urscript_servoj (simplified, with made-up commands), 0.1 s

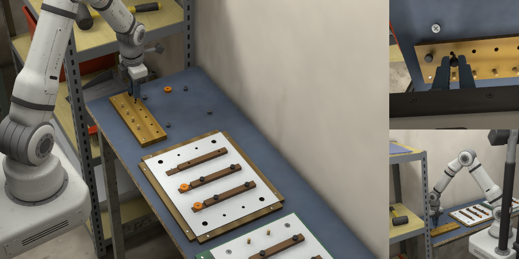R joints -28 31 115 0 33 33, 480 220 63, 0 0 -100, -8 -100 0, 12. Torso joints 544. Base. Camera -238 -1203 1344, 41 62 -67, 84 -55 0
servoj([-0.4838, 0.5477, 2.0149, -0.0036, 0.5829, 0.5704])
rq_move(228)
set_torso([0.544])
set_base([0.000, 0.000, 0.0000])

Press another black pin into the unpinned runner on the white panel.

servoj([-0.4180, 0.4750, 2.0582, -0.0033, 0.6136, 0.5047])
rq_move(254)
